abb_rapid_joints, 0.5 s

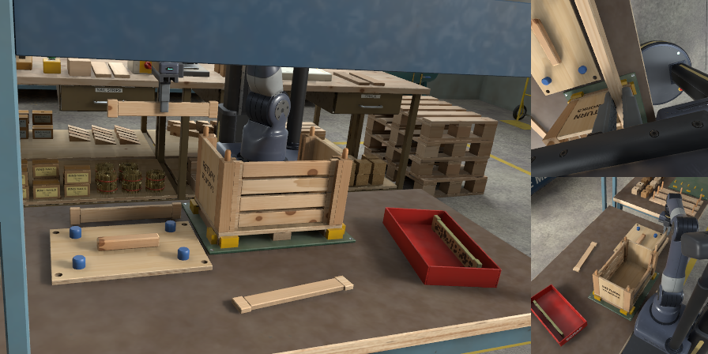R joints 63 18 83 0 80 -153, 247 -362 288, 0 1 -100, -100 0 0, 11. Torso joints 481. Base. Camera 1649 -642 635, -87 36 -34, 35 93 10
MoveAbsJ [62.8,18.0,82.7,0.2,79.7,-152.9], vmax, fine, tool0;
g_MoveTo 10.9;
Set_torso [481.4];
Set_base [0.0,0.0,0.0];

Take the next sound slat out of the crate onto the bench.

MoveAbsJ [67.1,32.3,77.1,0.0,70.7,-157.3], vmax, fine, tool0;
g_MoveTo 0.2;
